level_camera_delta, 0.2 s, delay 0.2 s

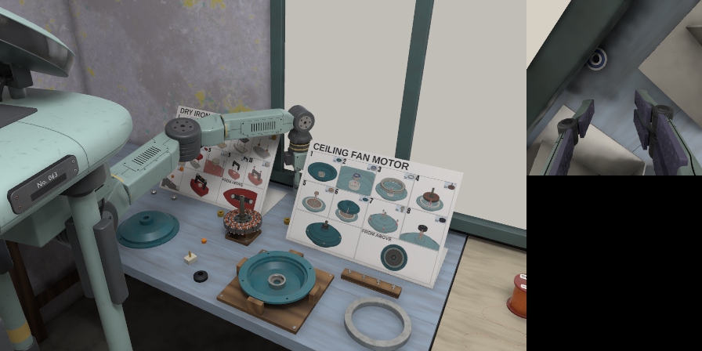R 104 728 1266, 0 100 0, 17 0 -99, 50. Base. Camera 1569, -1 47 88, 100 2 0

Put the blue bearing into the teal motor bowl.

R504503500500526500490
